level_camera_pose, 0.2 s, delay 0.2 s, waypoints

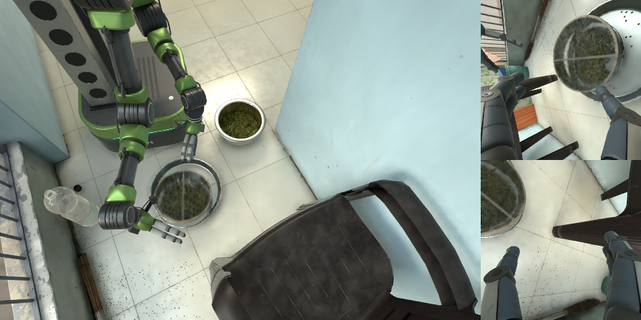R -202 998 182, 65 75 -13, 63 -63 -45, 126, tips 0 -75 146, 12 74 147, -12 74 147. L -157 1048 490, -14 57 -81, 9 82 56, 110, tips 0 64 146, 12 -63 147, -12 -63 147. Camera 1290, 4 91 41, 100 -4 0
R450750296565575487563437455126t500500500i500500500m500500500 L461762373486557419509582556110t500500500i500500500m500500500

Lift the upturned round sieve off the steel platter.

R449762296565575487563438453126 L461775373486557419509582556111
